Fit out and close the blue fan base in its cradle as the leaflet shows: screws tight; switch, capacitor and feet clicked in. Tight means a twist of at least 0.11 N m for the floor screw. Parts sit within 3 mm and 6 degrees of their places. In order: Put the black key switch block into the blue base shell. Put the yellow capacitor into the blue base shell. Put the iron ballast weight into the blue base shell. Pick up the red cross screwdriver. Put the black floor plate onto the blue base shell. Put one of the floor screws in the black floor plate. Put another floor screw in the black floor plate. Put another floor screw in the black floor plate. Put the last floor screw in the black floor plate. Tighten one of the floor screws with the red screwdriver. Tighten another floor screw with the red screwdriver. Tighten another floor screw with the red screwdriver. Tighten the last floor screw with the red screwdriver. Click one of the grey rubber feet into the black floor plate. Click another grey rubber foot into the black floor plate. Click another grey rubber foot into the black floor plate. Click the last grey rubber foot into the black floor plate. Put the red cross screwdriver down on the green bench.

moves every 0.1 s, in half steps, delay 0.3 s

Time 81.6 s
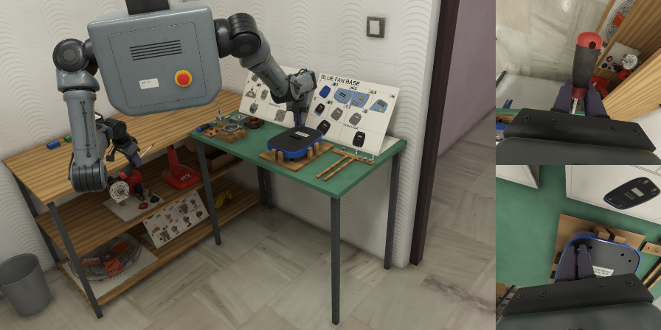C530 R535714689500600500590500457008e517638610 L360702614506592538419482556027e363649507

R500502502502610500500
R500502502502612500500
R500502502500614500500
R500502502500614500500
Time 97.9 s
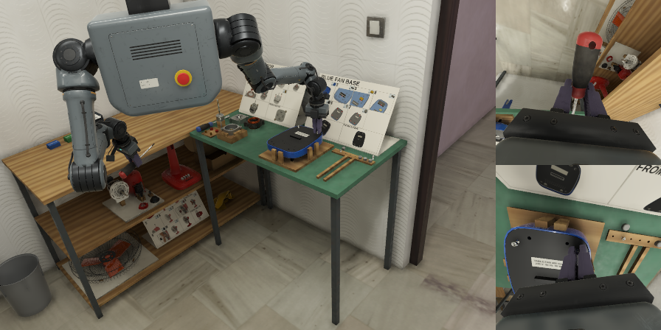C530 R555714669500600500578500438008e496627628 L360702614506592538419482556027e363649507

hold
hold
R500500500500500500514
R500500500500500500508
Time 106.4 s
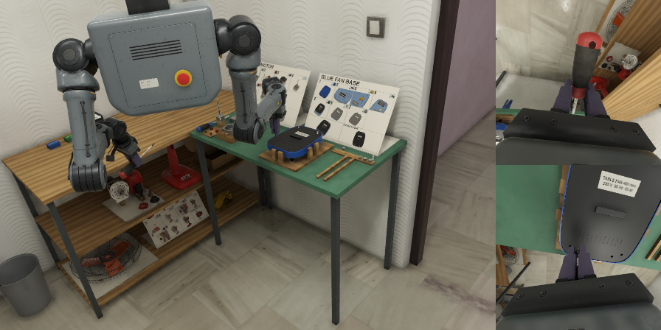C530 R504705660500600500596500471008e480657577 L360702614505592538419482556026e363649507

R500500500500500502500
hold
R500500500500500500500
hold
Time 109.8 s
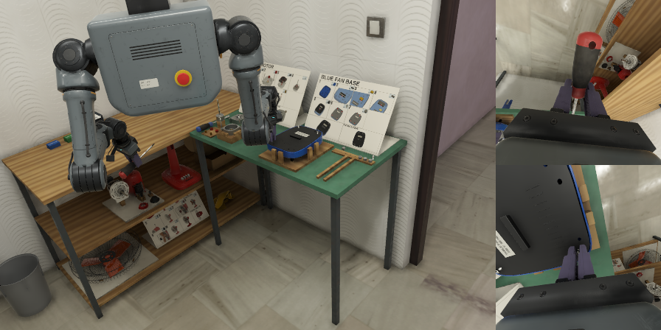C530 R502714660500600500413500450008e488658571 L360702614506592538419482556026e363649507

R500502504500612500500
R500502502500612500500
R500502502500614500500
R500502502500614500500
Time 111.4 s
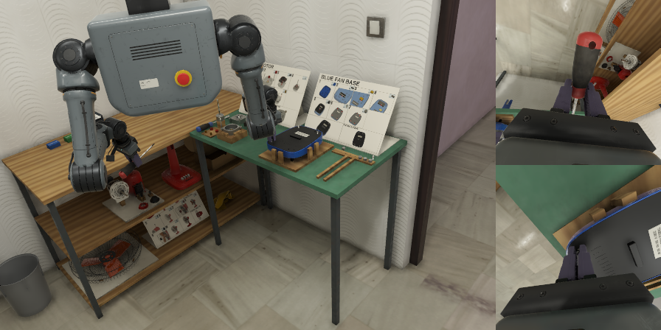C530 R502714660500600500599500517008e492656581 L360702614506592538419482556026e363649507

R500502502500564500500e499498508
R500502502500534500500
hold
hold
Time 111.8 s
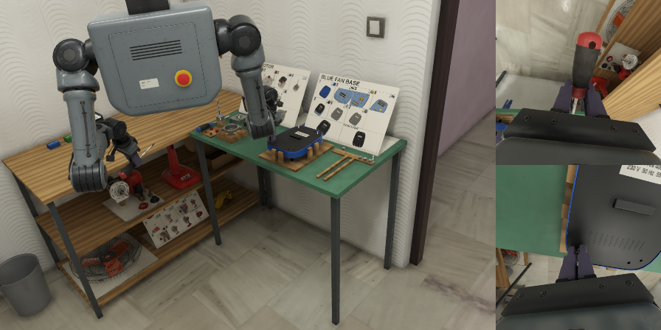C530 R502714660500600500588500452008e492656582 L360702614506592538419482556026e363649507

R500500500
hold
hold
hold
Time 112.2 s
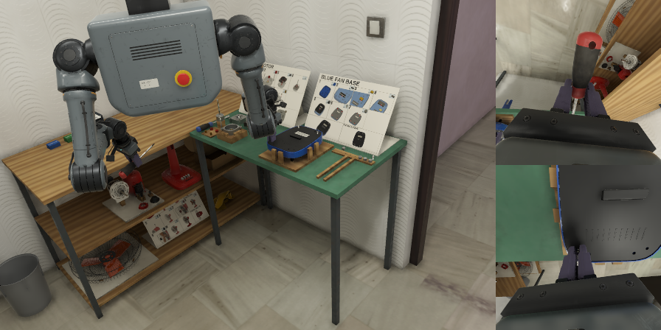C530 R502714660500600500580500439008e493656582 L360702614506592538419482556026e363650507

R500500500500500500514
R500500500500500500508
hold
hold
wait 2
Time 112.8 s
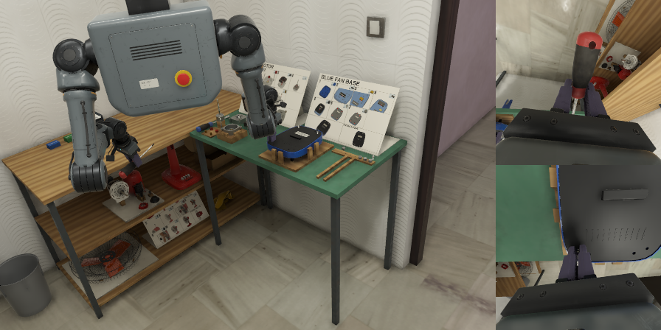C530 R502714660500600500580500440008e493656582 L360702614506592538419482556026e363650507

hold
R500490502
R500476502e531498491
R500472500e535498489
R500476498e531496495
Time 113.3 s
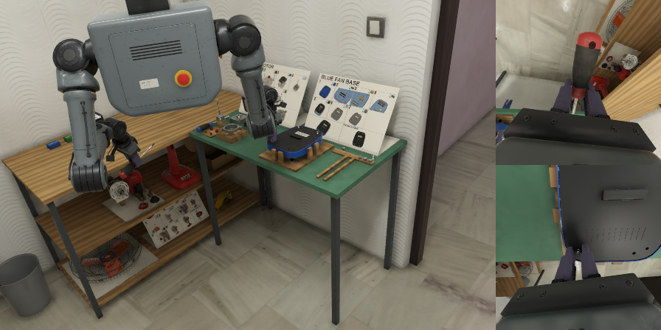C530 R502714660500600500580500440016e494656582 L360702614506592538419482556026e363650507

R500486500
hold
hold
hold
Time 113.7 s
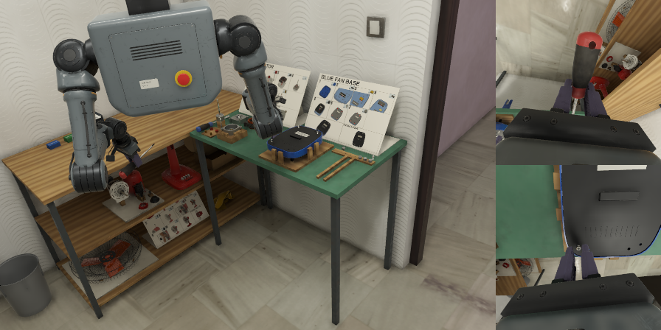C530 R502709660500600500580500440016e500656581 L360702614506592538419482556026e363650507

B495495504
B485485512
B475475520
R509500493 B472472522
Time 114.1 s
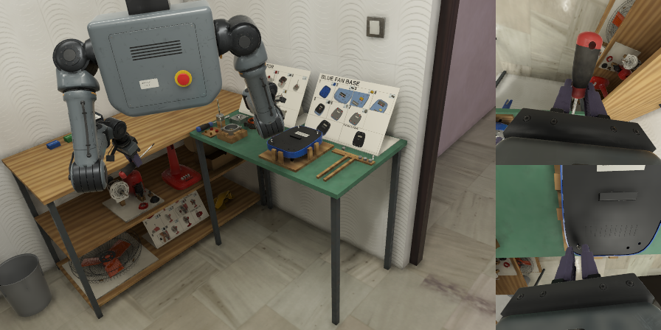C530 R502708661500600500580500440016e501656580 L360701614505592538419481556026e364650506

B476476519
B486486511
hold
hold
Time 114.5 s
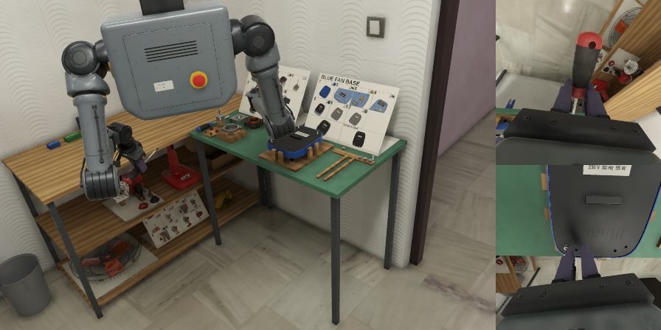C530 R508709655500600500583500445016e511656576 L370702600503592538416482551026e378650494

hold
hold
hold
hold
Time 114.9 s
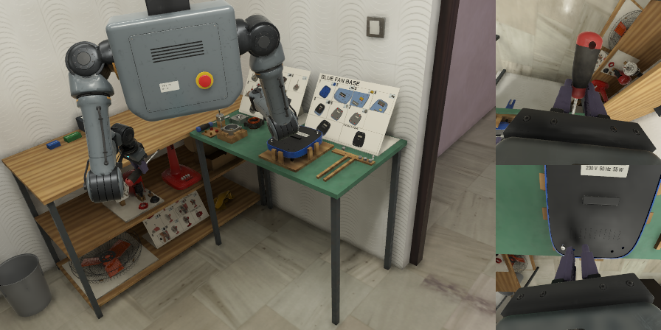C530 R508708655500600500584500445016e512656576 L369701599503592538416482551026e380650493

R504500498500496500506
R529500493500476500500
R558500488500454500500
R582502482500432500500
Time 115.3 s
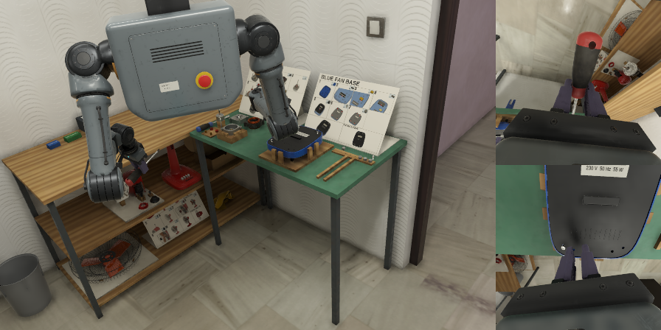C530 R508708655500600500584500446016e512656576 L370702599503592538416482551026e380650493

R597502475500418500500
R603500474500412500500
R609502475502410500500
R609502475502410500500
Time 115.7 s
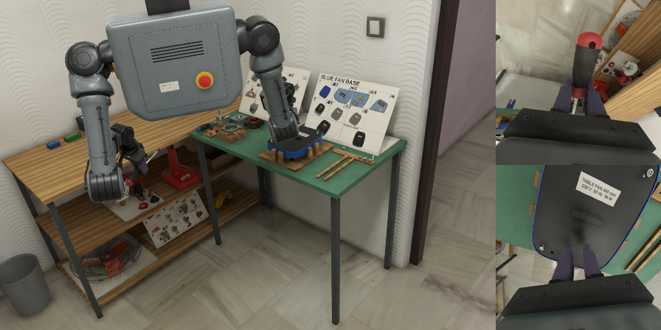C530 R525709651500600500600500491022e512657569 L370702599503592538416482550026e380650493

R607502474500410498500
R607500474500410498500
R607500476500410500500
R607500476500410500500
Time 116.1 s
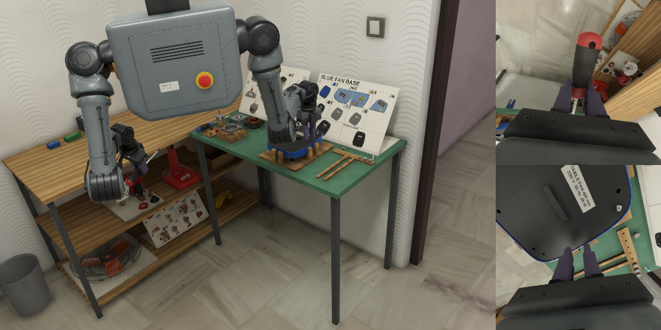C530 R549709646500600500583500556022e510657567 L370702599503592538416482550026e380650493

R609502475500410498500
R607500474502410498500
R607500474500410500500
R607500476500410500500
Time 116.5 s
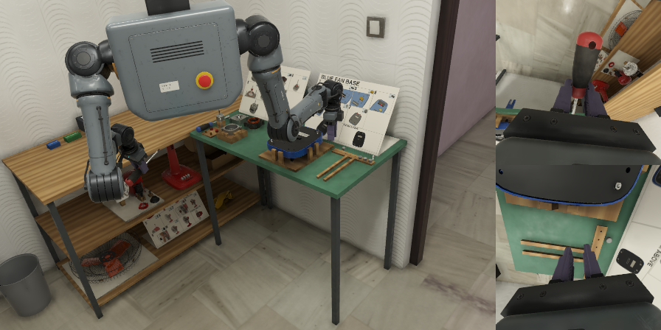C530 R572709640500600500529500596022e514656572 L370702599503592538416482550026e380650493

R607502476500410498500
R601516476500416498500
R589534479500426500500
R554554487502454500500
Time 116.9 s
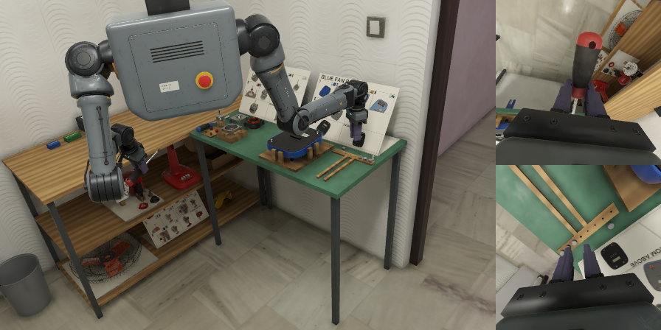C530 R596710635500600500461500592022e525652578 L370702599503592538416482550026e380650493

R519566496502482500500
R498562498
R498542500
R502520500
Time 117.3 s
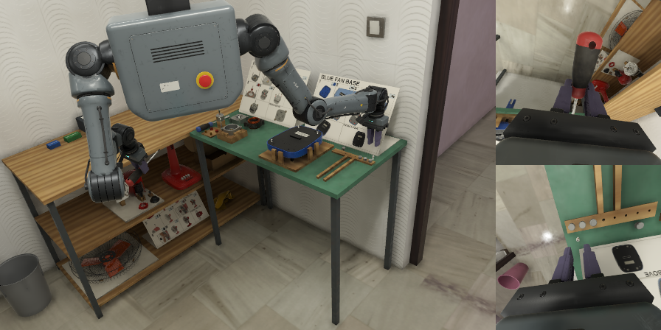C530 R609720632499600500430499572022e538646580 L370702599503592538416482550026e380650493

hold
hold
hold
hold
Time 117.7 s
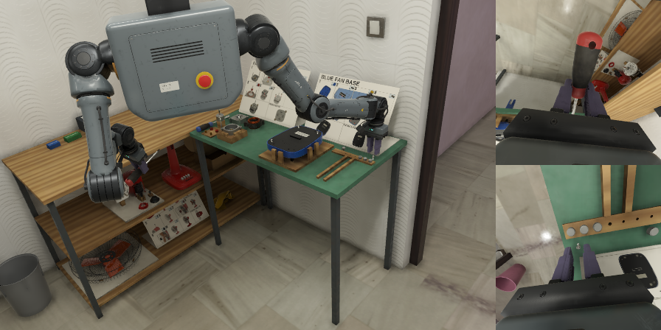C530 R609726632500600500430499572022e539645580 L370702599503592538416482550026e380650493

hold
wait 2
R500512500498500498500
R500522500
R498524500
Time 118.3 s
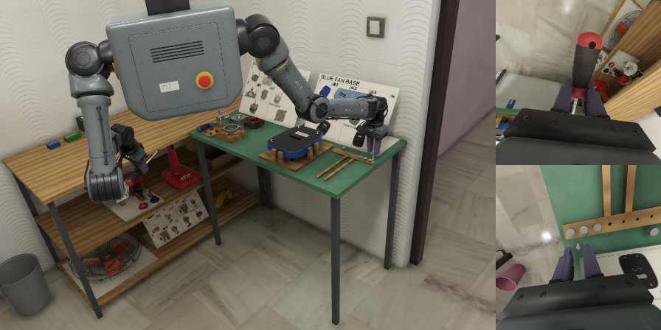C530 R608726632500600500431499572022e539645580 L370702599503592538416482550026e380650493

R500518500
R500510500
hold
hold
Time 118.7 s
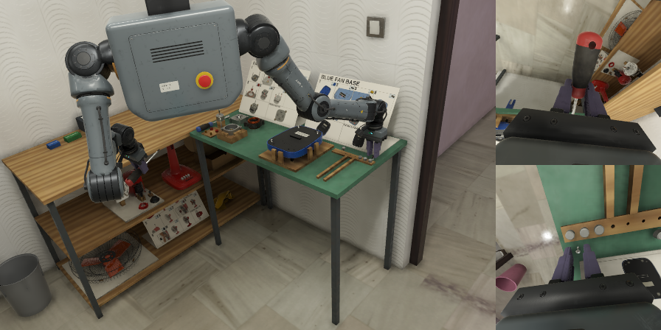C530 R608730632500600500431501572022e540644581 L370702599503592538416482550026e380650493

R500500498500500500478
hold
hold
hold
hold
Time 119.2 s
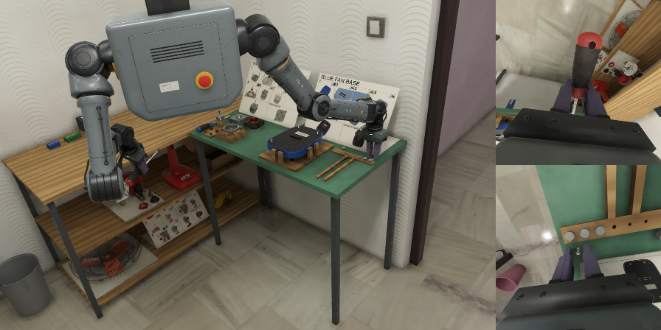C530 R608731631501600500431501572022e541644581 L370702599503592538416482550026e380650493

hold
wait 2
R500474502
R500444502
R500422500
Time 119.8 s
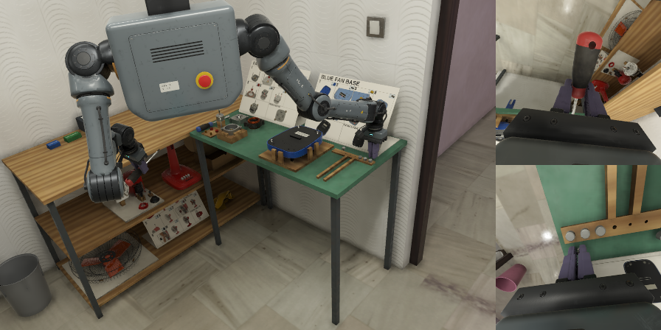C530 R608731631501600500431501572008e541644581 L370702599503592538416482550026e380650493

R500414500
R500424500
R500446500
R498474500
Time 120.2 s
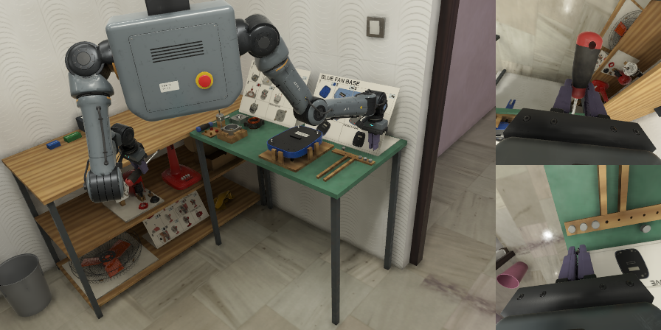C530 R608718631501600500431501572008e537646579 L370702599503592538416482550026e380650493

hold
hold
hold
B501501499
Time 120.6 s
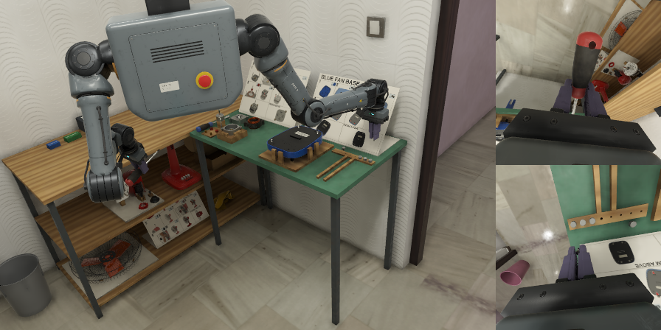C530 R608709631501600500431501572008e535647579 L370702599503592538416482550026e380650493

R500498500 B508506494
B519515486
B529522480
B531523478
B525518482
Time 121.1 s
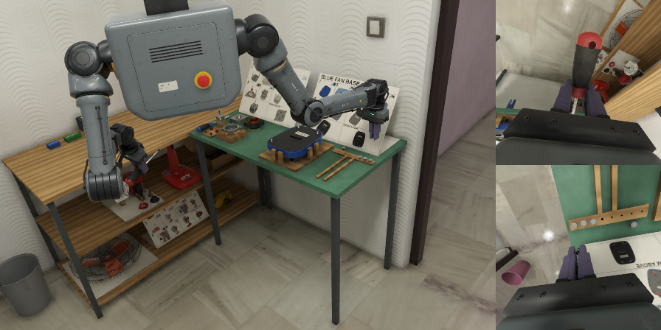C530 R608708630501600500432501573008e532647581 L368702603504592538417482552026e375650497

B512509491
hold
R505500494
hold
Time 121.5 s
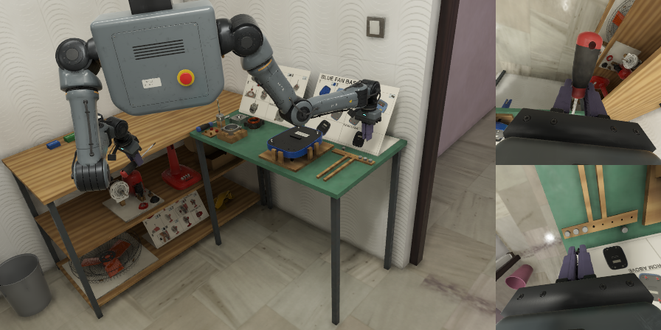C530 R601708632500600500436500577008e524647584 L361701617505592538419482556026e364650509

hold
hold
hold
hold
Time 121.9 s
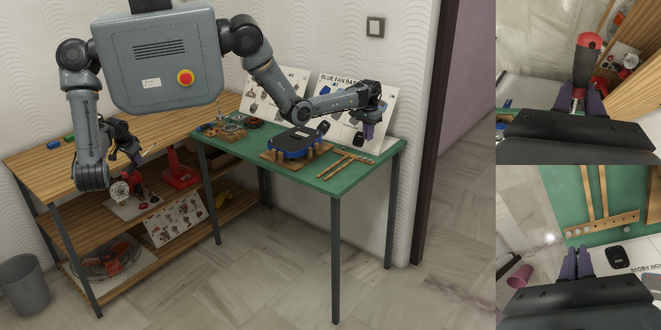C530 R602708631501600500436501577008e525647584 L362702616505592538419482556026e364650508

hold
R500486500
R496474500500498500500
R474480503500486500500
R447494505500474500500
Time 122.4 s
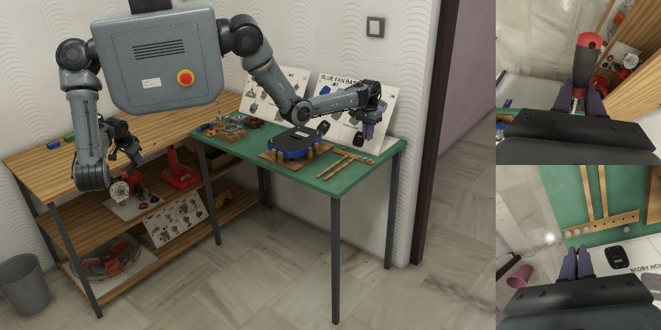C530 R602708631500600500436501577008e525647584 L361702616506592538419482556026e364650508

R419502504500462502500
R403502504500452502500
R399502508500448500500
R397502508500448500500
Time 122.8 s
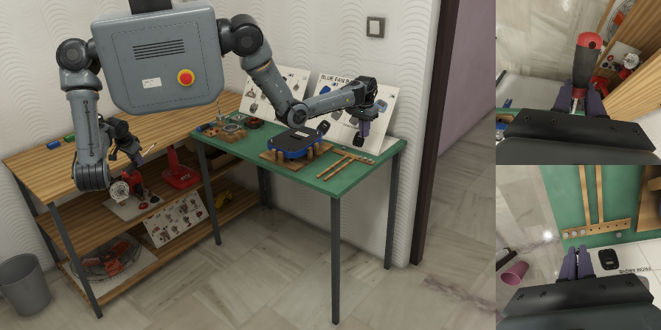C530 R596705632501600500428501570008e520650584 L362702616506592538419482556026e364650508

R397500506498448502500
R397500506498448502500
R397500508500446502500
R395502508500446502500e430506473
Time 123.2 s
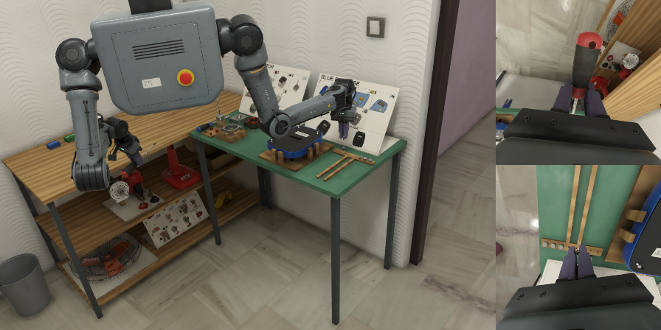C530 R571705633501600500406501533008e498657579 L361702616505592538419482556026e364650508

R395502508500448502500
R397502508500450502500
R403500508500452502500
R413500507500456502500
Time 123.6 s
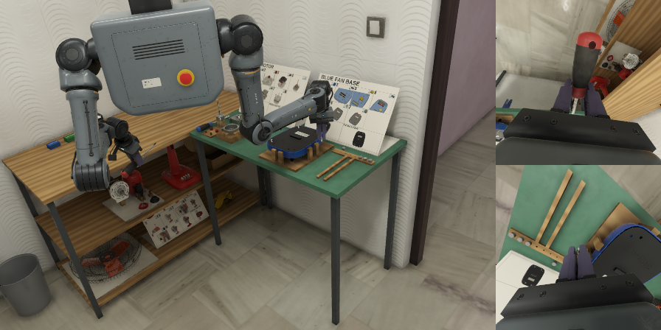C530 R548705635501600500400501493008e483658573 L361702616505592538419482556026e364650508

R437506504500466500500
R462512502500480500500
R482508500500492502500
hold
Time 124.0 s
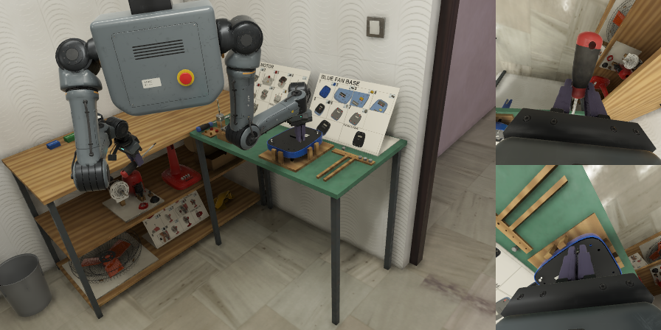C530 R528705636500600500409500459008e475658567 L361702616505592538419482556026e364650508

hold
hold
hold
hold
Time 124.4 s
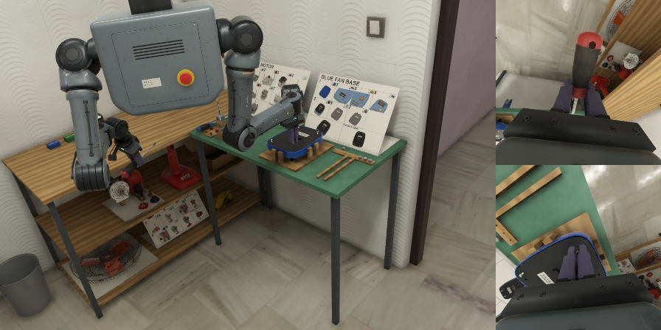C530 R525706636500600500411500454008e474657567 L361702616506592538419482556026e364650508

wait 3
R500516502
R500528502
R500528500
R500522500
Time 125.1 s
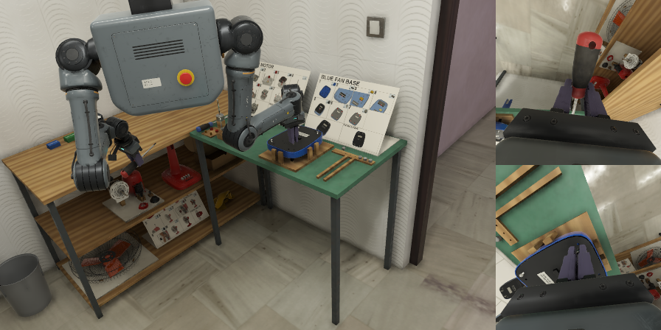C530 R525706636500600500411500454008e475658566 L361702616506592538419482556026e364650508

R500518502
R500514502
R502508500
hold
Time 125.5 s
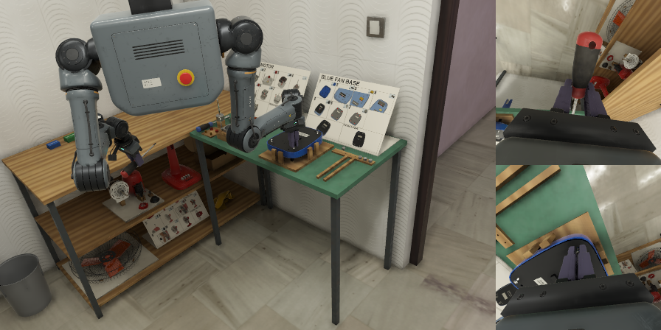C530 R525712637500600500411500454008e478658564 L362702616506592538419482556026e365650508

hold
hold
R502502502500522498500
R502502502500550498500
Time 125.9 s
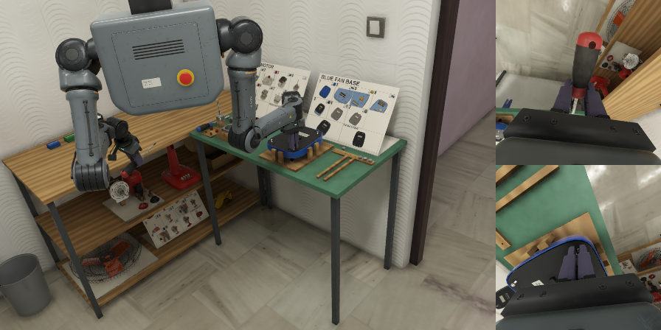C530 R525714637500600500411499454008e478658564 L361702615506592538419482556026e364650508

R502502502502578500500
R502502502502598500500
R500502502500608498500
R500502502500610498500
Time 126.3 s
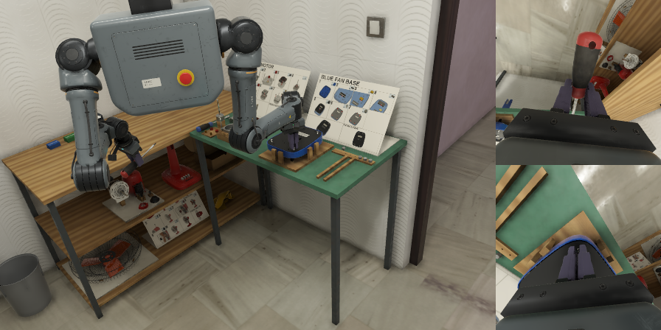C530 R525714637500600500401500486008e479658561 L361702615506592538419482556026e364650508

R500502502502612500500
R500502502502612500500
R500502502500610500500
R500502502500610500500
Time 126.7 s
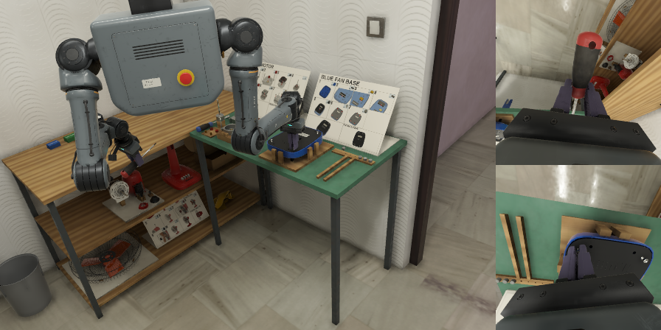C530 R525714637500600500416500555008e481658558 L362702615506592538419482556026e365650508

R500502502500612500500
R500502502500612500500
R500502502500610500500
R500502502500610498500
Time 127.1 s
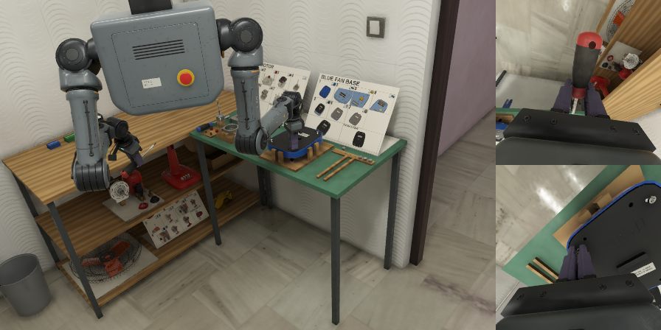C530 R525714636500600500495500600008e485658556 L362702615506592538419482556026e364650508

R500502502500612498500
R500502502502612500500
R500502502502612500500e509500507
R500502502500610500500
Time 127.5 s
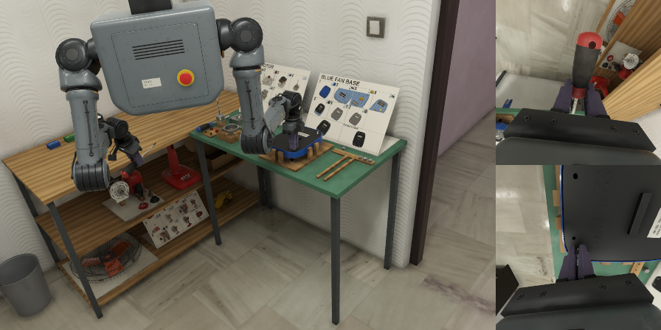C530 R525714636500600499570500571008e489658556 L362702615506592538419482556026e365650508

R500502502500610500500
R500502502500610498500
R500502502500612500500
R500502502500608500500
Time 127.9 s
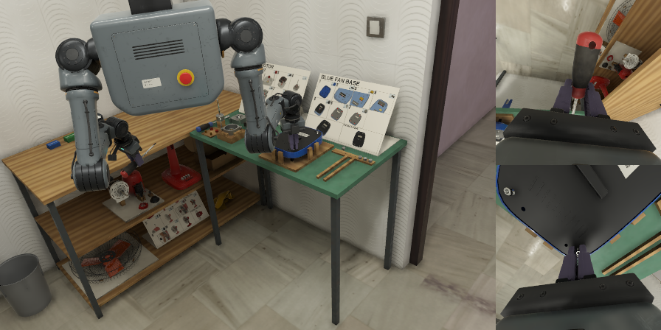C530 R525714636500600500600500496008e493658558 L361702616506592538419482556026e364650508

R500502502500588500500e515500512
R502502502500564500500
R502502502500534500500
R502502502500512500500
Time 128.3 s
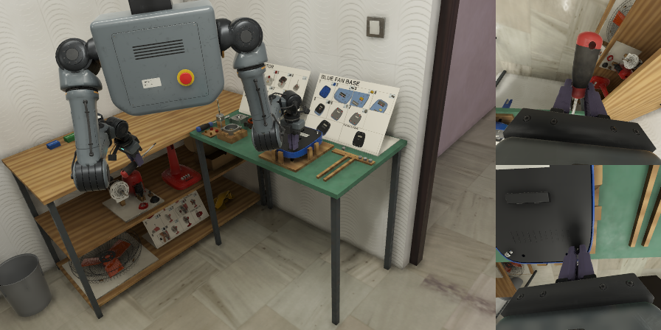C530 R525714636500600500569500428008e498658560 L362702615506592538419482556026e364650508

hold
hold
R500500500
hold
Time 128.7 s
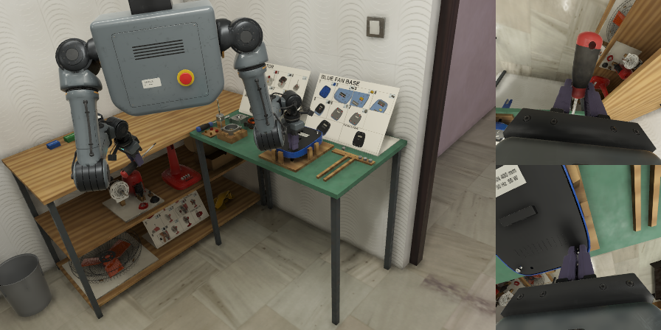C530 R525714636499600500557500418008e499658561 L361702615506592538419482556026e365650508

hold
hold
R500500500500500500515
R500500500500500500508
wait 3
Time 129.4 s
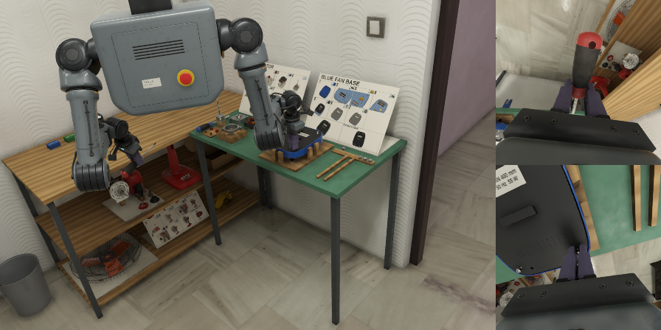C530 R525714636500600500557500418008e499658561 L361702616506592538419482556026e365650509

hold
hold
hold
R500498502 L500498500
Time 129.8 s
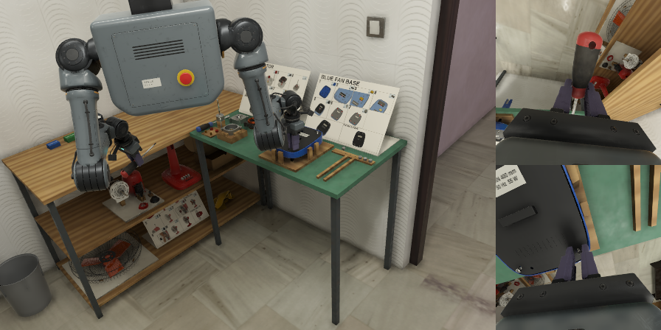C530 R525714636500600500557500418016e499658561 L362702616506592538419482556026e365650509

R500490502e500490502 L500490500e500490500
R500476500e498476502 L500476500e500476500
R500464500e498464500 L500462500e500462500
R500454500e506458499 L500454500e508460503
R500448500e515456495 L500448500e517462508
R502454500e508458497 L500454500e512462505
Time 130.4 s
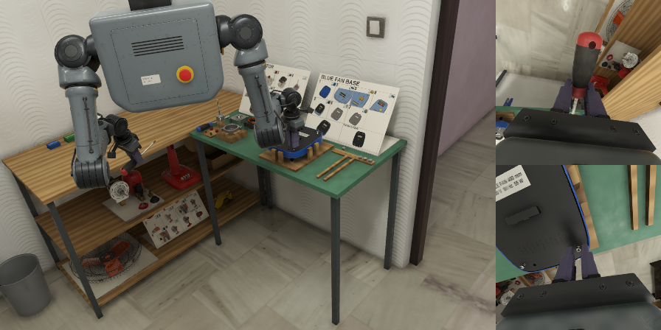C530 R525709637500600500557500418016e500653561 L362697616506592538419482556026e365645509

R500460500e502460500 L500460500e504462502
R498460500e500460500 L498460500e502462502
R500458500e500460500 L500458500e502460502
R502460500e500460502 L500460500e500460500
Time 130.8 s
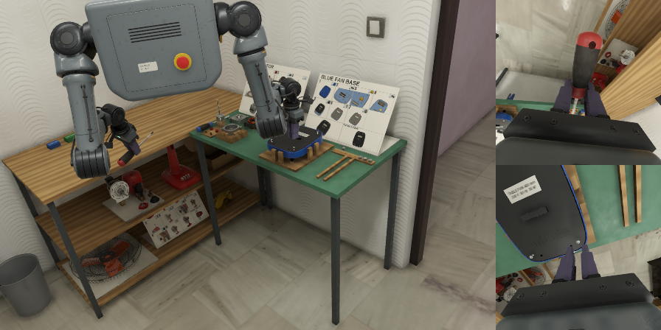C530 R525699636500600500557500418016e502644560 L362686615506592538419482556026e367637509

R500462500e498460502 L500462500e498460500
R500462500e496460502 L500462500e496458498
R500460500e500458502 L500460500e500458500
R500458500e500458502 L500458500e498458500
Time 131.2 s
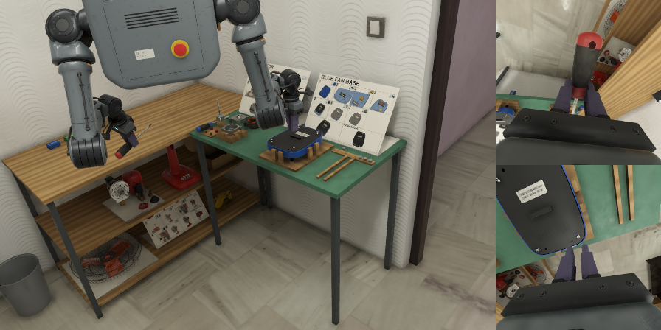C530 R525691636500600500557500418016e502637560 L362678616506592538419482556026e368630510

R500460502e496458502 L500460500e496458500
R498468500e488462503 L498466500e486456495
R498478500e483470504 L500478500e481464492
hold
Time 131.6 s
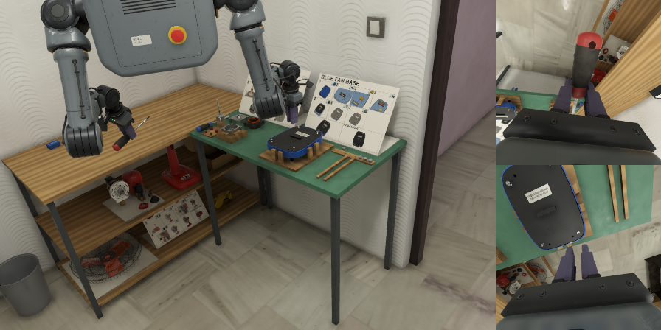C530 R525681637500600500557500418016e501626560 L362668616506592538419482556026e367619509

hold
hold
hold
hold
